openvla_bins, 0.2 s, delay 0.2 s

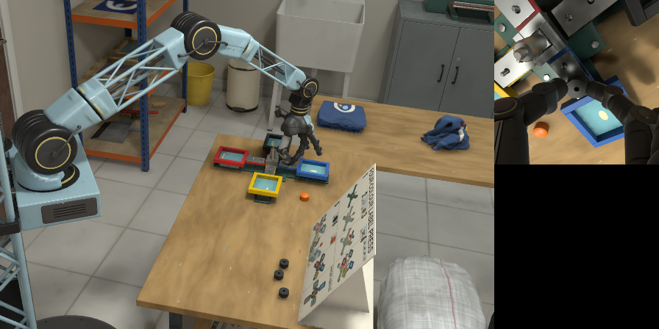R 160 -25 2080, -9 87 49, 75 -27 61, 20, tips 0 -23 175, 30 110 169, 0 21 177, -30 111 167. Base. Camera 1117, 7 -85 -52

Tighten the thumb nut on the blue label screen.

128 128 128 123 190 166 8 128 127 129 128 127 129 128 129 128 128 124 130 128 128 128
